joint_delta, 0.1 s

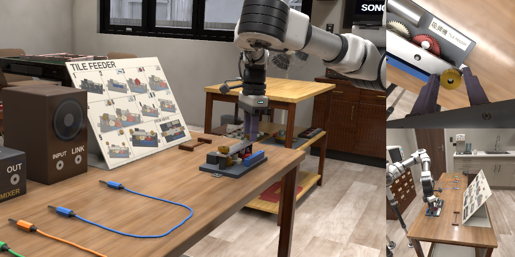R joints -56 106 97 138 84 75 -117, 555 -68 71, 0 1 -100, 59 -81 -1, 38. Torso joints 616. Base. Camera 248 1200 373, 35 -91 -22, -93 -37 5

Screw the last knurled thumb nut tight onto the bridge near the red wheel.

R500497498500500503446501 B500500500
